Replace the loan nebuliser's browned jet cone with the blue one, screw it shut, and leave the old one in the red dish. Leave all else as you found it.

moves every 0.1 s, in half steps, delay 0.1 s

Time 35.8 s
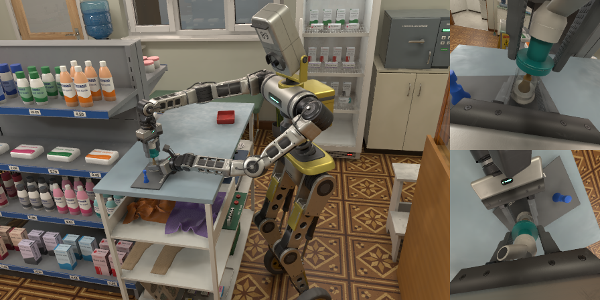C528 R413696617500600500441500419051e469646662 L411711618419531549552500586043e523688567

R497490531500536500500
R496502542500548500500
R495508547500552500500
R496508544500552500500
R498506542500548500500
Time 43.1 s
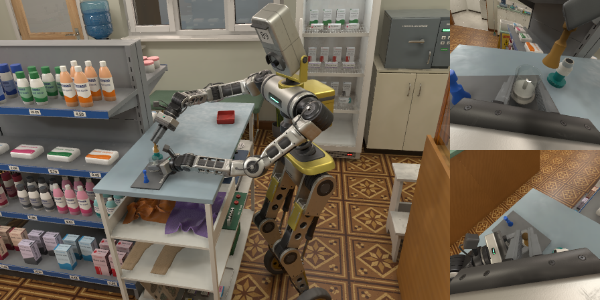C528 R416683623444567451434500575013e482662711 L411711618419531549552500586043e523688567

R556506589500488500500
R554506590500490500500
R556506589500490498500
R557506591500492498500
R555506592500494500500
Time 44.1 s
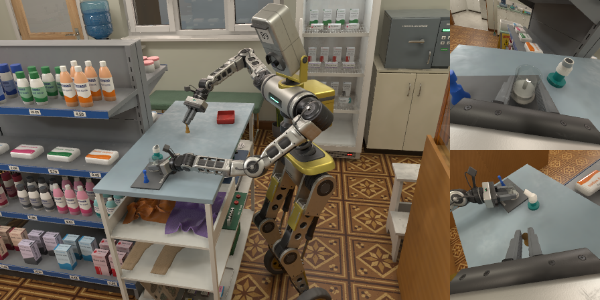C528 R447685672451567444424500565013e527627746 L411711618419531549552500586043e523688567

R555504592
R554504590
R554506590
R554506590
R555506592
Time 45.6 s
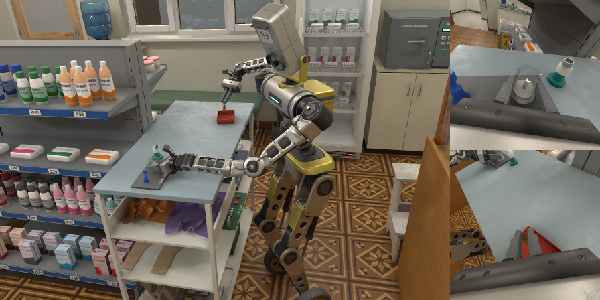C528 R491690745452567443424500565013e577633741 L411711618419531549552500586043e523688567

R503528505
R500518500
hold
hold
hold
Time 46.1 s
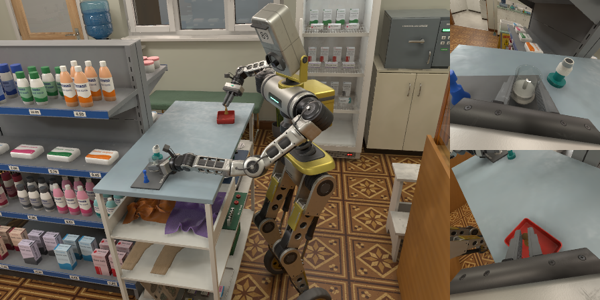C528 R492695748452567444424500565013e576636741 L411711618419531549552500586043e523688567

hold
R500514500
R500530500
R498534500
R500530500
R500524500
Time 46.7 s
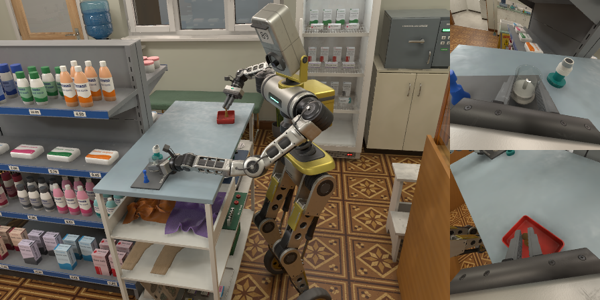C528 R492700748452567444424500565013e575638742 L411711618419531549552500586043e523688567

R500516502
R500510500
R500504500500500500523
R500502500
hold
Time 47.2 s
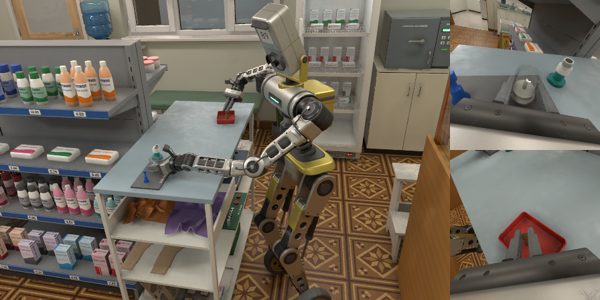C528 R492704748452567444424500565022e574640742 L411711618419531549552500586043e523688567

hold
hold
hold
R503478503
R503458503
R491454480500496500500
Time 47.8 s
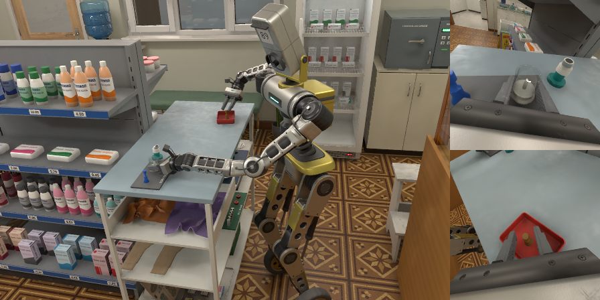C528 R492701749452567444424499565036e575639742 L411711618419531549552500586043e523688567

R475464448500494500500
R462478427500492500500
R455488414500492500500
R450492409498490500500
R450494409498490500500
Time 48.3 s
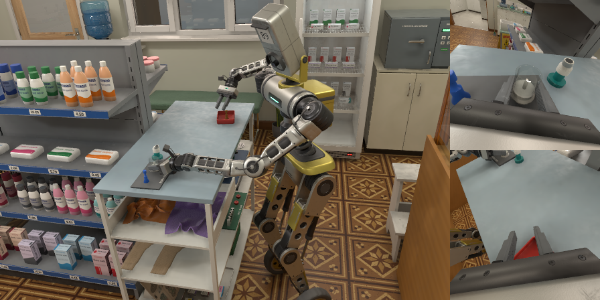C528 R483694731456567441420500560036e573633742 L411711618419531549552500586043e523688567

R452494411500490500500
R452494411500492500500
R452494409500492500500
R452494409500490500500e438502515
R452492411500490500500
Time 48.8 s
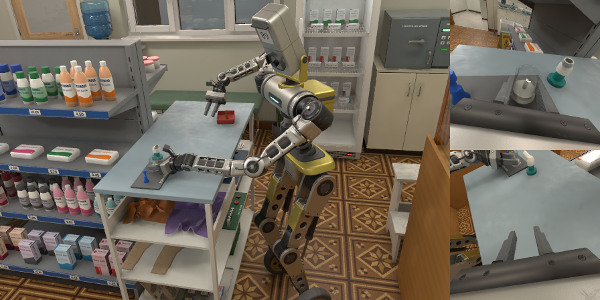C528 R470693706462567437415500552036e560631746 L411711618418531549552500586043e523688567

R450492411500492500500
R452494411500492500500
R452494409500490500500
R452494409500490500500
R450494411500492502500
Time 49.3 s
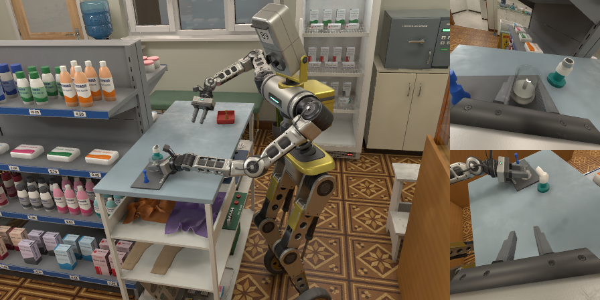C528 R456691681468568434410500544036e538632749 L411711618418531549552500586043e523688567

R450492411500492502500
R452494411500492500500
R452496411500492500500
R452496411500490500500
R452496411500490500500e412530451
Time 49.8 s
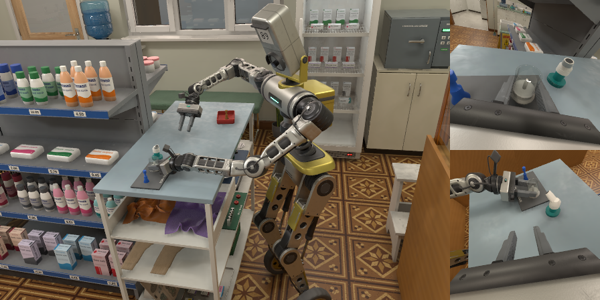C528 R443689657474568431407500536036e513641743 L411711618419531549552500586043e523688567

R452500411500492500500e417524444
R450502411500492502500e421524436
R452504411500492500500e426520431
R452504411500490500500
R452506411500490500500
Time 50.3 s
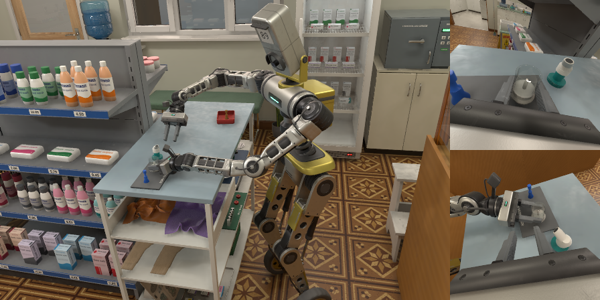C528 R429690632480568429404500528036e490648726 L411711618418531549552500586043e523688567

R452508411500492500500
R452508411500492502500
R453510413500492502500
R453510416500492500500
R458508428498494500500
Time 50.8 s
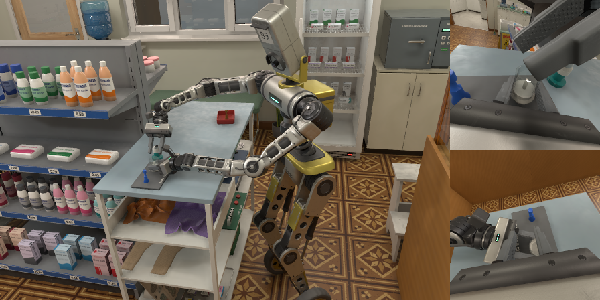C528 R416692607487568428402500519036e474653701 L411711618418531549552500586043e523688567

R468508442499494502500
R476506458500496502500
R483502471
hold
R498500499500500500500
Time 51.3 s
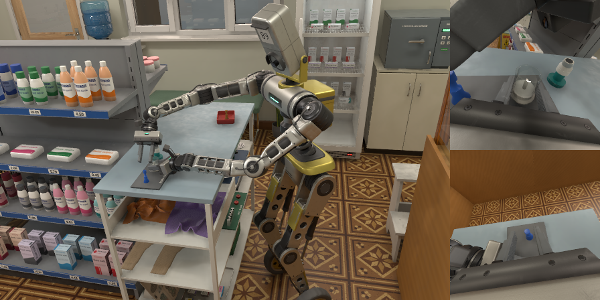C528 R409694594489568428401500515036e470654681 L411711618419531549552500586043e523688567

hold
hold
hold
R497514495
R495526489
R496530484
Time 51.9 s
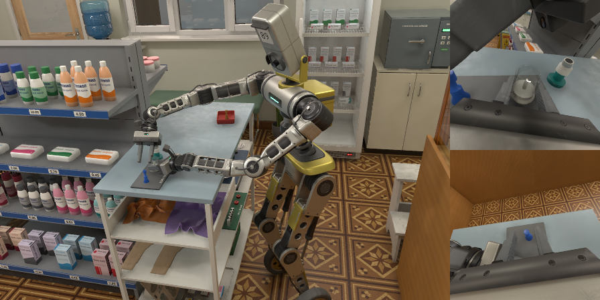C528 R408695594489568428401500515036e470654680 L411711618419531549552500586043e523688567

R497528486
R497524488
R498520490
R498514492
R499510494
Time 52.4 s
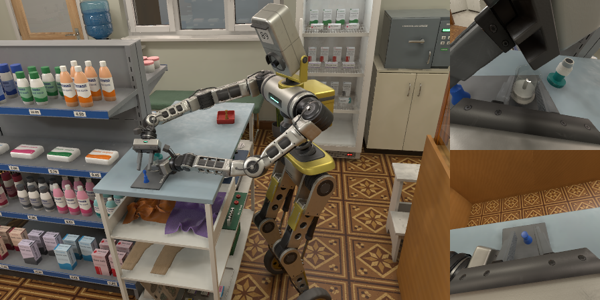C528 R407702591490568428401500514036e470657674 L411711618419531549552500586043e523688567

hold
hold
R500500500500500500474
hold
hold
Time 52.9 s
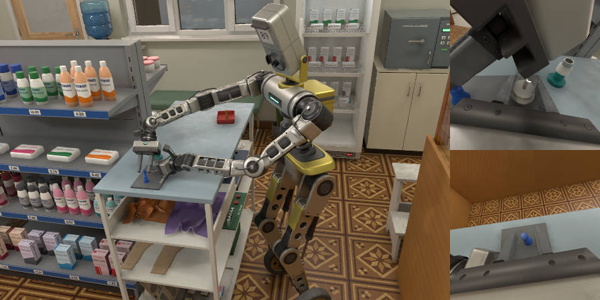C528 R407703590489568428401500515019e470658673 L411711618419531549552500586043e523688567

hold
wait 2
R500480500
R500458500
R500432502
R501418504500504500500
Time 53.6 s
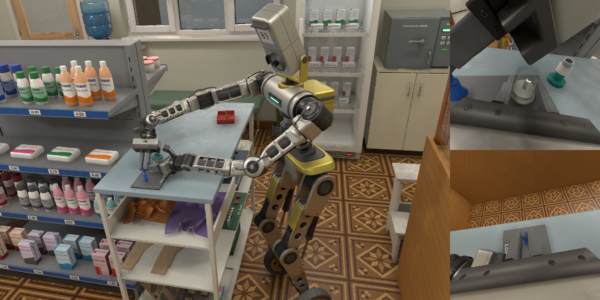C528 R407699590489568427401500515013e470656674 L411711618419531549552500586043e523688567

R500430516500514500500
R503456530500526500500
R505480540500532500500
R508494543500534500500
R508498543500536500500e510472561
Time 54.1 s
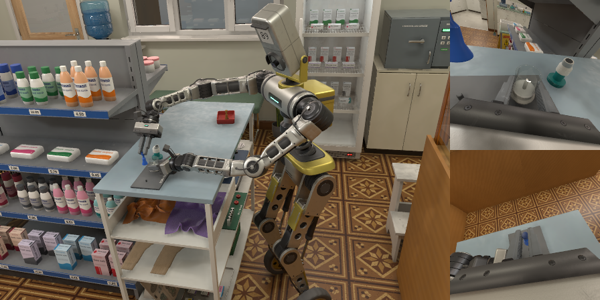C528 R408684596477568431405500531013e470648687 L411711618419531549552500586043e523688567

R508500543500536498500
R508500543500536498500
R508502543500536498500
R508500543500536498500
R505502540500534500500
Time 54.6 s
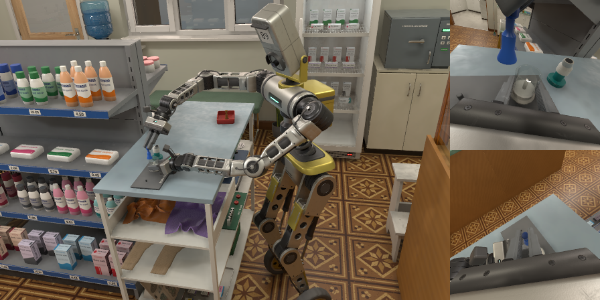C528 R410684608455568442421500561013e473642701 L411711618419531549552500586043e523688567

R503508532500526500500
R503516522500518500500
R503522512500510500500
R501522504
R500514502
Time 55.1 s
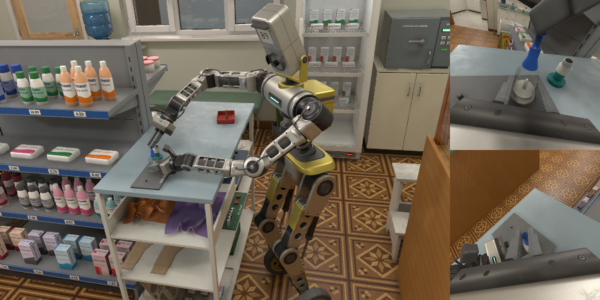C528 R412687615444568453436500576013e475642705 L411711618419531549552500586043e523688567

hold
hold
hold
hold
R498514500
R498526500
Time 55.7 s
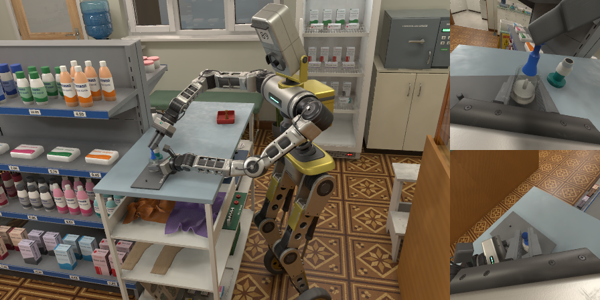C528 R412689616444568453436500577013e475643705 L411711618419531549552500586043e523688567

R500530500e500506498
R500526500
R500524500
R500526500
R500522500
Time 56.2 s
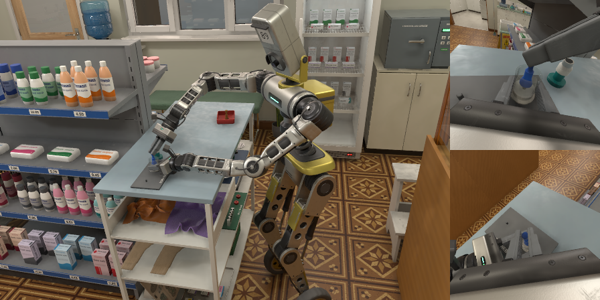C528 R411696616444568453436500577013e475645705 L411711618419531549552500586043e523688567

R500516500
R500510500
R500506500500502500523
hold
hold
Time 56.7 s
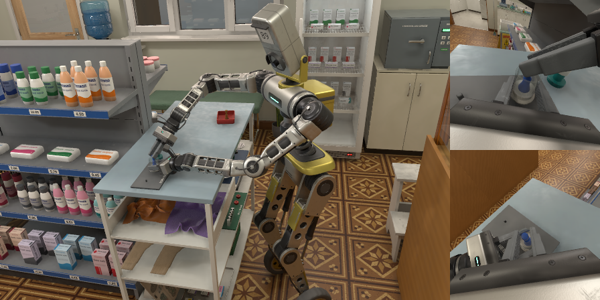C528 R411700616443568453436500577035e475647704 L411711618419531549552500586043e523688567

hold
hold
hold
R505478503
R508456508502498500540
R506458517507492496500
